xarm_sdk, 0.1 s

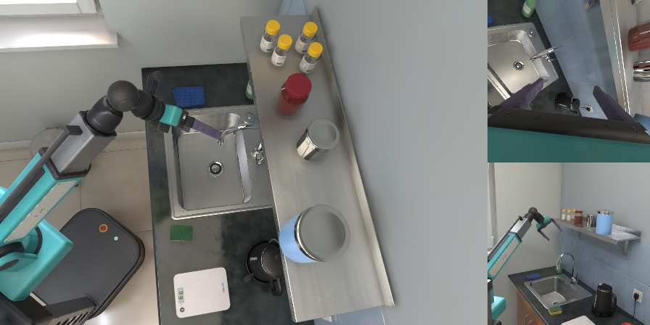R 659 -308 1437, 42 -55 -72, 7 -77 63, 128. Camera 337 -548 2359, 33 8 -94, 59 -80 13
arm.set_servo_cartesian([658.7, -307.8, 1437.2, 138.9, -16.9, 19.4])
arm.set_gripper_position(850)

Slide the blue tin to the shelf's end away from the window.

arm.set_servo_cartesian([636.1, -352.9, 1462.9, 139.9, -23.4, 13.5])
